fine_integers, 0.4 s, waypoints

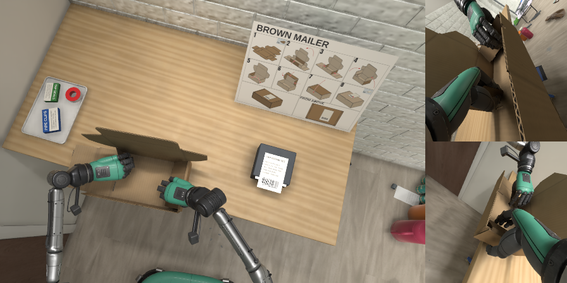R 560 56 888, 6 2 -100, 14 99 3, 63, tips 15 13 124, 21 90 125, 5 93 125, -13 92 121, -28 78 109. L 634 247 868, 40 -16 -90, -15 96 -23, 0, tips 12 -36 123, 21 -52 126, 4 -50 123, -12 -57 121, -27 -63 109. Base. Camera 504 -63 1874, 25 4 -97, 15 -99 0
56008,5609,88828,2110,30785,338,6348,1533,1267,12435,2110,8955,12540,450,9275,12531,-1269,9169,12133,-2777,7761,10927,63355,24700,86814,-2691,27177,-2842,7,1166,-3572,12255,2104,-5207,12616,411,-4952,12280,-1217,-5749,12085,-2720,-6299,10910,0,0,0

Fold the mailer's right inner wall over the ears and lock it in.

57389,6250,88156,1332,30712,420,5852,1540,1793,12436,2102,8939,12543,465,9284,12533,-1232,9192,12136,-2745,7624,10927,63182,24340,85183,-2523,27345,-2905,0,1658,-4888,11892,2000,-4007,12208,431,-4850,12246,-1216,-5758,12090,-2707,-6383,10911,7,1,1
